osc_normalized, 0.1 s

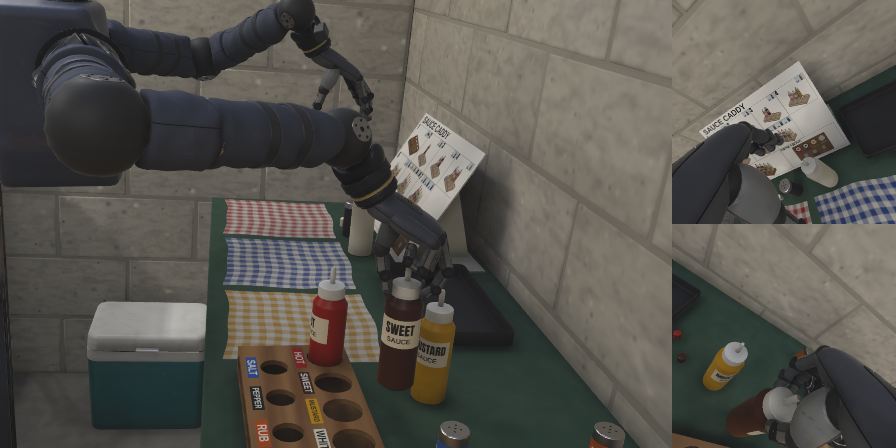R 460 -461 214, 0 0 -100, 95 -33 0, 31, tips 14 22 124, 24 68 125, 5 68 125, -10 43 56, -22 42 51. L 577 143 318, 0 0 -100, -100 0 0, 96, tips 15 12 123, 21 -106 124, 4 -106 125, -13 -107 122, -28 -104 102. Base. Camera 33 -1267 605, 35 88 -33, 94 -34 9

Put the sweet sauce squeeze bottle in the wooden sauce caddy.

[-0.036, 0.030, 0.002, -0.001, -0.001, -0.077, 0.68, 0.000, 0.000, 0.000, 0.000, 0.000, 0.000, 0.000, 0.000, 0.000, 0.000, 0.000, 0.000, 0.000, 0.000, 0.000, 0.000, 0.000, 0.000, 0.000, 0.000, 0.000, -1.00, 0.000, 0.000, 0.000, 0.000, 0.000, 0.000, 0.000, 0.000, 0.000, 0.000, 0.000, 0.000, 0.000, 0.000, 0.000, 0.000, 0.000, 0.000]
